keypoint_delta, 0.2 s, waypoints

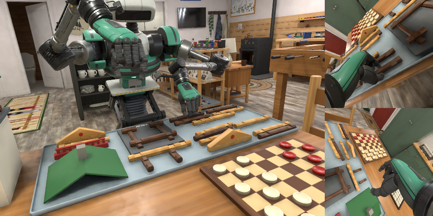R -88 84 528, 0 100 0, 85 0 -52, 42, tips 15 8 125, 15 86 126, 6 44 74, -10 40 66, -22 39 59. L 84 319 831, 0 100 0, -40 0 92, 7, tips 15 -31 124, 15 -62 125, 6 -43 74, -10 -40 66, -21 -39 59. Base. Camera 340, -2 32 95, 100 6 0

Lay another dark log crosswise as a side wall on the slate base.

R499500500498500502507499499t500500500i499500500m500501499r500500500l500500499 L499498499505500496499500508t500492498i501507498m500500497r500500497l500500497 B500500500
